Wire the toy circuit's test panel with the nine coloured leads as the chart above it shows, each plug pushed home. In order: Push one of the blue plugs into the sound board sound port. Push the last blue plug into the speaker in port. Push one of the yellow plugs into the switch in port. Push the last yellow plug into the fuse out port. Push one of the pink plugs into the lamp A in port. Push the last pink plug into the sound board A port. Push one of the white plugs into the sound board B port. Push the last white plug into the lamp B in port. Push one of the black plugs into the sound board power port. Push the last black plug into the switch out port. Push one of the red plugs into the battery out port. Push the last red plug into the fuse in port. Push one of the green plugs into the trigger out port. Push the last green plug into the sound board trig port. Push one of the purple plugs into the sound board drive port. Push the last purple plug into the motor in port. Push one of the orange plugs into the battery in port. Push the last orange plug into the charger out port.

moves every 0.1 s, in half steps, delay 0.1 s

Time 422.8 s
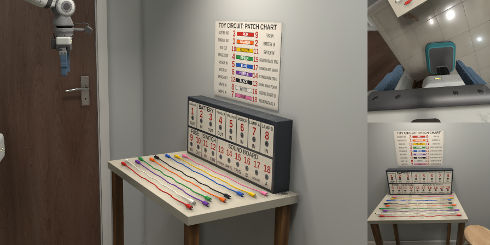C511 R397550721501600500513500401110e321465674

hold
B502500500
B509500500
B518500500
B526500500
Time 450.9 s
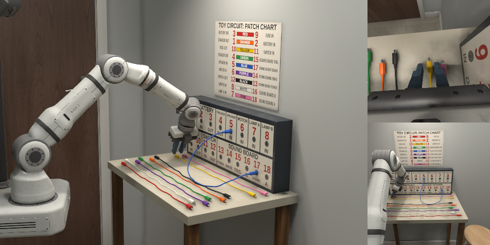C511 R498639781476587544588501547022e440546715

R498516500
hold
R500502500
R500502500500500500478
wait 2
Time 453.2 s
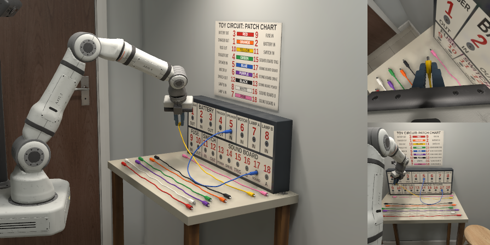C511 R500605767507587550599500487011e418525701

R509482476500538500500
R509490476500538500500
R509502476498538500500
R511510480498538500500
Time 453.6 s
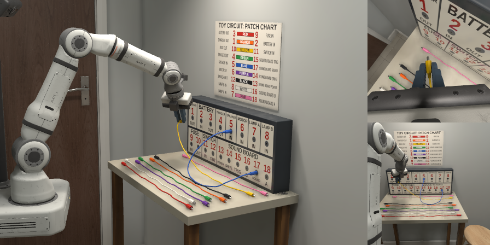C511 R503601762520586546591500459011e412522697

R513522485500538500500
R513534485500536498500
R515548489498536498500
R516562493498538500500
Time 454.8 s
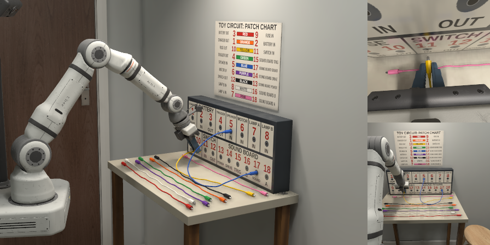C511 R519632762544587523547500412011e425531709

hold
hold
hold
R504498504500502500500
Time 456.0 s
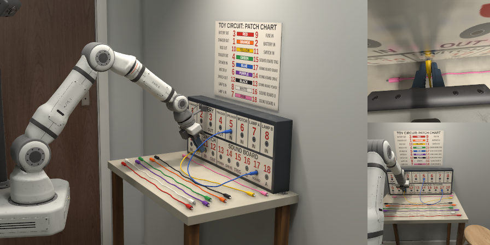C511 R523632765543587523546500411011e428535711

R510500506
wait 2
R502500502
R498500500
R496500500
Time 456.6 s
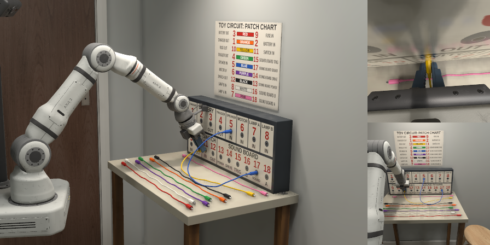C511 R524632765544587523546500411011e429535711

hold
hold
R496500500500500500511
hold
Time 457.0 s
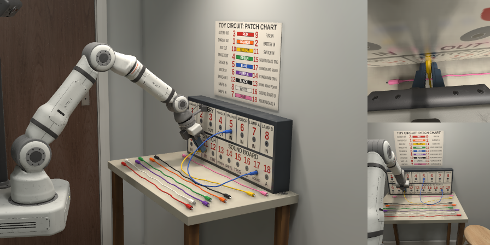C511 R524632765545586524546500411011e428535711

hold
hold
hold
hold
R496490496
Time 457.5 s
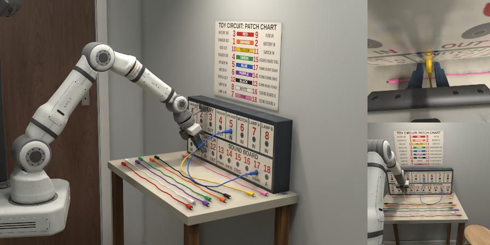C511 R523632765545586524546500411022e428534711

R490474490500502500500
R487454475500506500500
R488438457500512500500
R495432442500518500504
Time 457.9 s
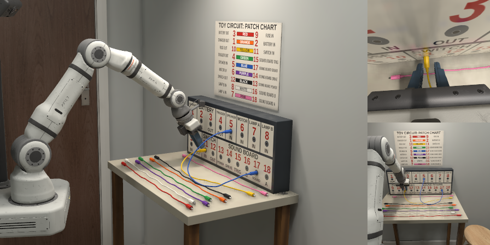C511 R521625761545586522543500410022e425531709

R503432430498522500500
R514436423498524502500
R520442417500526502500
R522450413500528500500
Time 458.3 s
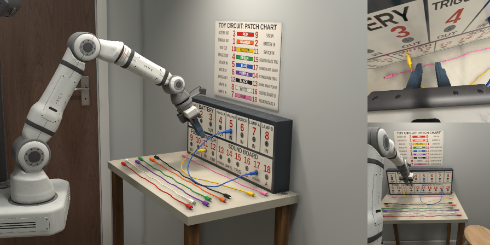C511 R523611746548587514528500404026e418525701

R522458411500530500500
R524466407498532500500
R525476403498532500500
R527486401500532500500
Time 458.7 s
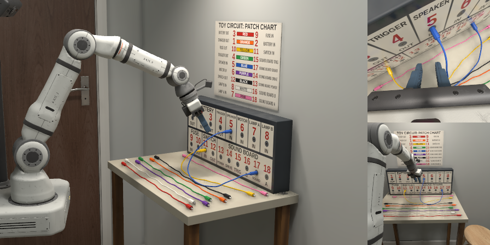C511 R528602725550587503505500400026e415523695

R529496401500534500500
R533506403498534500500
R536516408498534500500
R540526412500534500500
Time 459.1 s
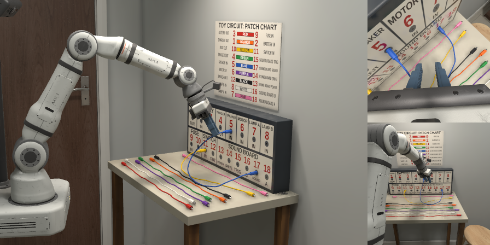C511 R534602704549587490480500402026e418524690

R546534416500534500500
R550540420498532500500
R552546422498532498500
R549550426498532498500
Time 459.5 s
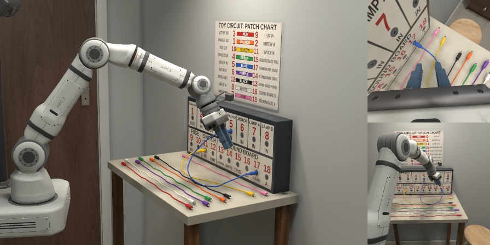C511 R544610686545587479456500410026e429529687

R549554430500532500500
R547558438500532500500
R541562446498530500500
R528554461498526498500
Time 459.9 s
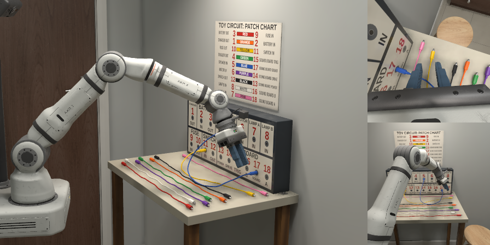C511 R555623671538587469436500423026e443540684

R515542479500518498500
R504524492500510500500
R500510498
hold
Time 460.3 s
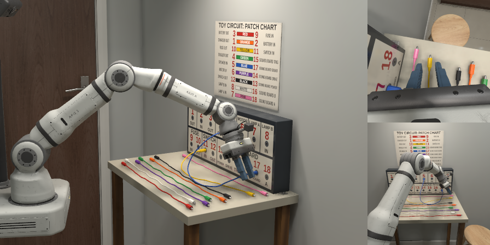C511 R558631667534587464427500431026e451548684

hold
R504512494500494498500
R509526488500488498500
R509542486500486500500
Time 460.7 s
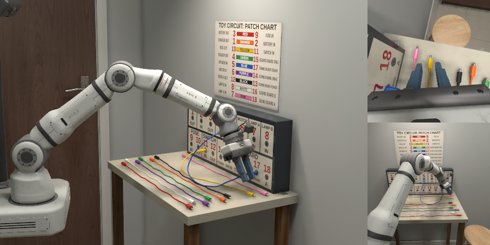C511 R559632666536587465429500429026e451548683

R508550490500488500500
R506544496500492500500
R502532498
R498516500
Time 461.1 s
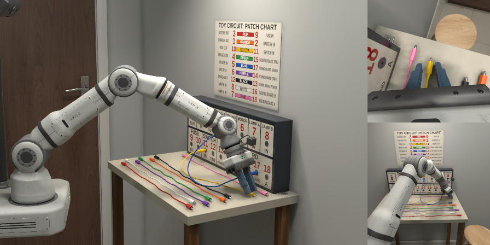C511 R560642664538587468435500424026e454552682

hold
hold
R498502500500500500474
hold
hold
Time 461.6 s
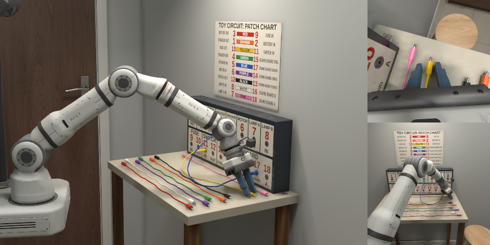C511 R560643664539586468435501424026e454552682

R500502500
hold
hold
hold
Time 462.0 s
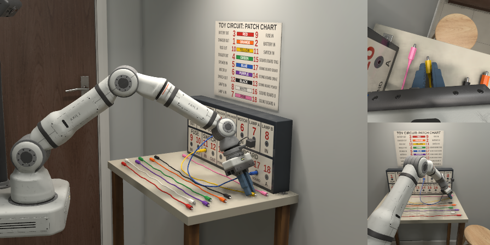C511 R560643664538586468435501424012e454552682

hold
R494484500500494500500
R486466501500486500500
R464446506500478500500
R443442511500472500500
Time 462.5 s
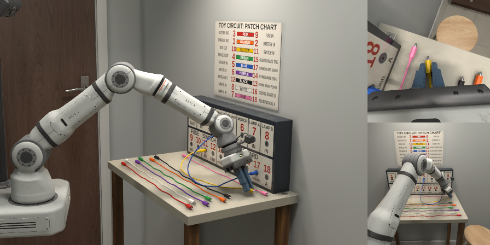C511 R558638665541586470440500420012e451549681

R425444515500470500500
R415450516500468502500
R409456516500468502500
R407460518502470502500
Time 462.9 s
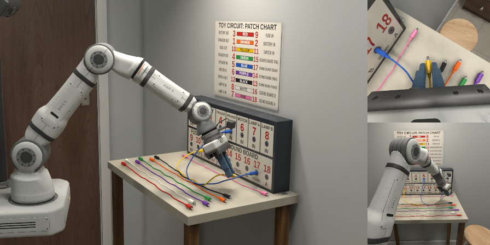C511 R541627668547586480461500408012e435533680

R407462522502470502500
R409464526500470500500
R412462534500472500500
R418460546500476502500
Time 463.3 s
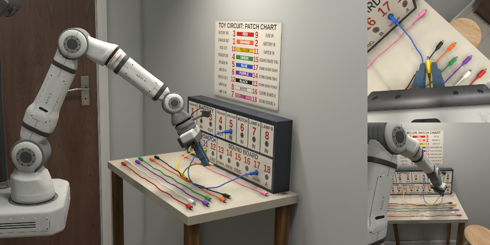C511 R521619673550586491482500402012e415521679

R429460559500478502500
R443460571502480502500
R458460580502486502500
R472462589500490502500
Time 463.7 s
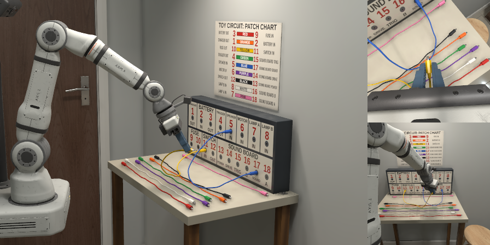C511 R507610686551586499498500400012e397515681

R488466596
R497470598
R503478600502498500500
R503486602502496500500
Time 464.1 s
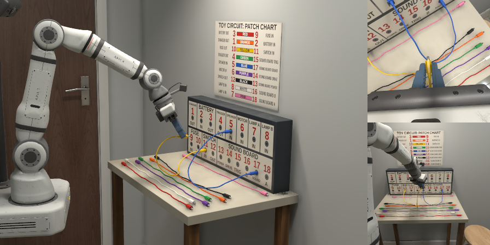C511 R504603707550587500501500400012e393514684

R501498602500492500500
R501510600500490500500
R499524598502488500500
R500534596502486500500
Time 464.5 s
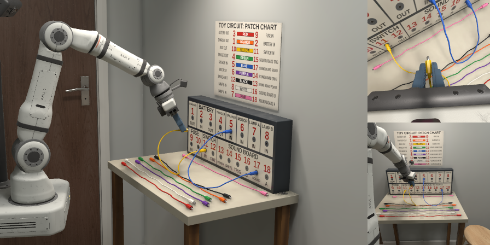C511 R504603729550587503507500400012e397516690

R498544590502484500500
R498552586500484500500
R498556582500482500500
R500560582502480500500
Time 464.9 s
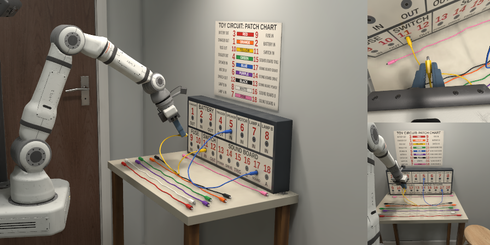C511 R504614749549587509518499402012e405519698

R504560580502478500500
R512560579502476500500
R521552573500476500500
R529542563500476498500
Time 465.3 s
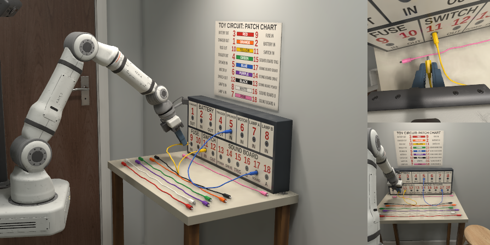C511 R506627766547587517535500406012e414525708

R530528545502480498500
R525514527502486500500
R516504511
hold
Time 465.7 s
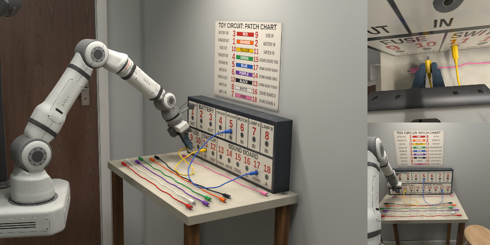C511 R512632775544587523546500411012e422532715

hold
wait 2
R506500502
R512500507500498500500
R514502509
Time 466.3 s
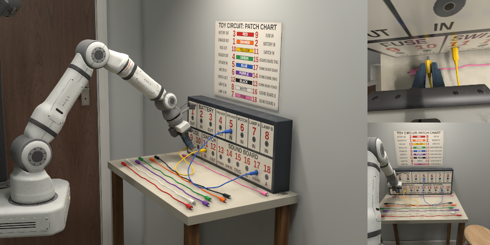C511 R513632775544586523546500411012e423533715

R514500507
R516498507
R516498509
R516500509
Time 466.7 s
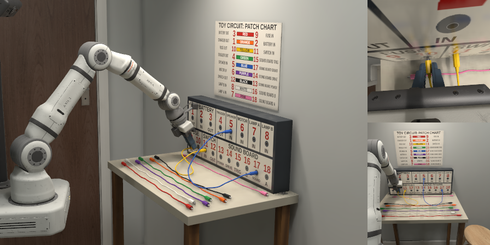C511 R515632777544587524547500412012e425535716

R518500509
R518500509
hold
hold
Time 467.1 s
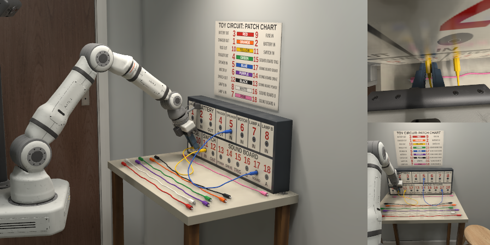C511 R517632778543587523547500412012e426536717

R504500502
R498500498
R496500498
hold
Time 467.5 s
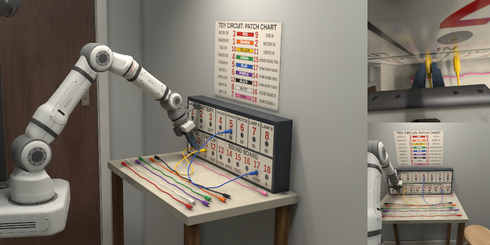C511 R517632778544587524547500412012e426535717

hold
R496498498500500500510
hold
hold
